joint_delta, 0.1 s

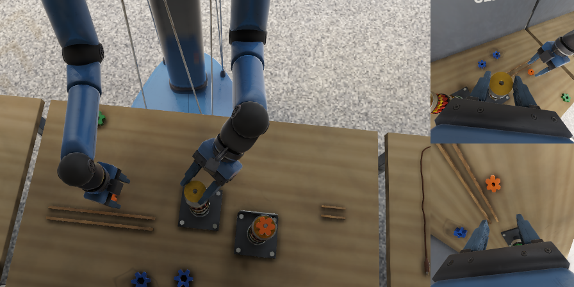R joints -5 13 92 11 -101 -65, 525 -139 131, 5 19 -98, -95 31 1, 60. L joints -3 6 118 31 -86 144, 551 76 284, 51 -54 -67, -73 -68 0, 49. Torso joints 783. Base. Camera 733 128 1220, -30 0 -95, 2 100 -1

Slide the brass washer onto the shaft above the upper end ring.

R507498473458511273500 L501504493503502495490 B500500500
